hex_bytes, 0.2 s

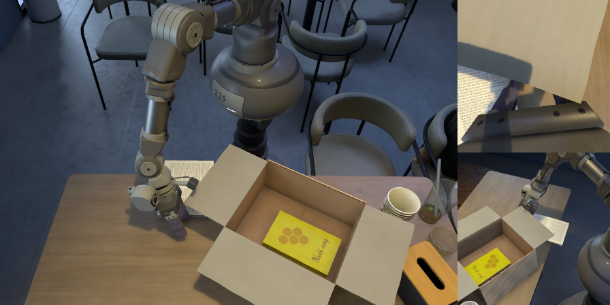R -109 941 548, 34 89 -29, 1 -31 -95, 64. Camera 1723, 2 75 66, 100 -3 0

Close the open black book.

82888E7537F97FE7FF000
